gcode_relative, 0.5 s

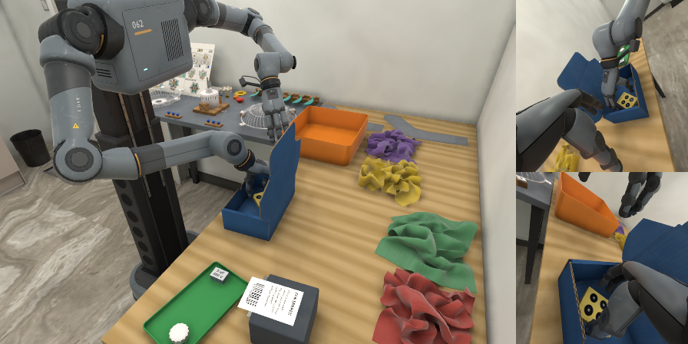R 442 0 44, 0 0 -100, 64 77 0, 65, tips 17 4 123, 27 86 125, 6 86 125, -14 43 57. L 408 146 174, 14 1 -99, -55 83 -7, 93, tips 16 8 123, 29 -101 125, 6 -102 125, -17 -101 122. Base. Camera 828 -689 639, -42 72 -55, 88 48 -4

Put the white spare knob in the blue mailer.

T1 G91 G1 X-11.4 Y-34.2 Z66.0 A0.1 B-0.2 C-1.5 S49.5
T1 M100 (thumb) 0.1 8.3 0.0
T1 M100 (index) 0.4 -5.5 0.1
T1 M100 (middle) 0.0 -7.3 0.0
T1 M100 (ring) -0.1 -3.1 10.0
T2 G91 G1 X0.0 Y0.0 Z0.0 A0.0 B0.0 C0.0 S92.8
